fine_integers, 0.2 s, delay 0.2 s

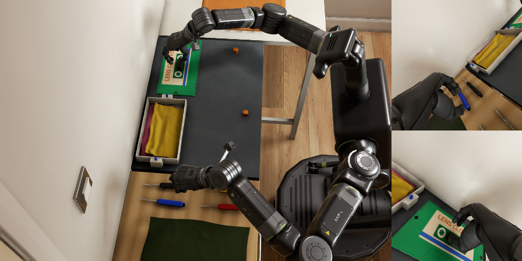R 712 -254 75, 0 1 -100, 100 0 0, 28, tips 15 25 124, 24 68 125, 6 68 125, -10 40 66, -21 39 60. L 605 289 114, 11 -3 -99, -96 25 -12, 28, tips 15 -25 124, 23 -68 125, 6 -69 125, -10 -40 66, -21 -39 59. Base. Camera 463 919 1399, 9 -54 -84, -99 -11 -4
71164,-25392,7453,-22127,-22229,-54,2824,1456,2499,12406,2361,6806,12523,647,6839,12534,-996,4035,6616,-2136,3908,5972,60470,28893,11442,-18774,24263,-1458,2816,1502,-2522,12398,2343,-6817,12511,645,-6859,12496,-1021,-4034,6613,-2126,-3909,5941,0,0,0

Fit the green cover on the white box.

70902,-28969,6405,-22125,-22247,-38,2784,1470,2488,12408,2358,6813,12521,642,6798,12531,-1000,4041,6556,-2085,3920,5898,60424,29029,11490,-18786,24277,-1407,2809,1515,-2502,12401,2341,-6823,12509,643,-6866,12493,-1027,-4047,6560,-2095,-3901,5933,-4,-8,0
